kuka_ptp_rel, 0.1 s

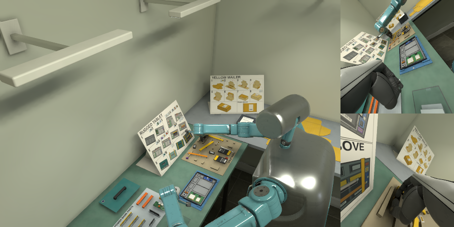R joints 65 23 -59 52 13 -101 110, 597 -391 3, 0 -17 -99, 1 -99 17, 1, tips 18 34 106, 19 56 108, 6 44 69. L joints 73 64 -80 110 91 -48 -25, 457 220 71, 0 0 -100, -42 91 0, 0, tips 21 -44 80, 18 -48 125, 6 -43 74. Torso joints 292. Base. Camera 14 922 1145, 46 -70 -55, -84 -54 -2

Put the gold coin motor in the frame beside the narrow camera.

R: GRIP(0.0)
